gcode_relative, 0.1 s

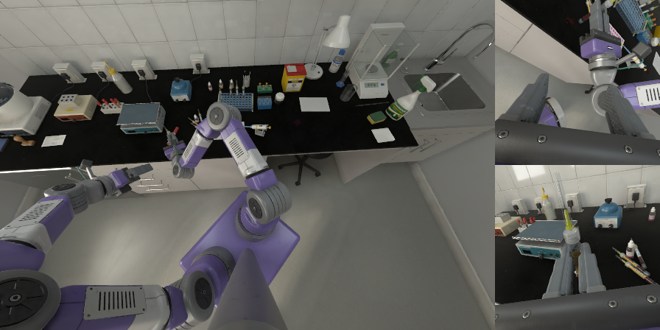R 597 -145 208, 92 -36 -15, -36 -93 0, 11. L 466 48 310, 22 -64 -74, -44 -74 52, 73. Camera 9 -45 899, 27 -31 -91, -75 -66 0

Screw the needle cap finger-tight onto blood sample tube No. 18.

T1 G91 G1 X-2.9 Y23.2 Z-0.1 A0.0 B0.1 C0.8 S0.0
T2 G91 G1 X10.8 Y-0.7 Z7.0 A4.1 B1.6 C0.3 S61.3
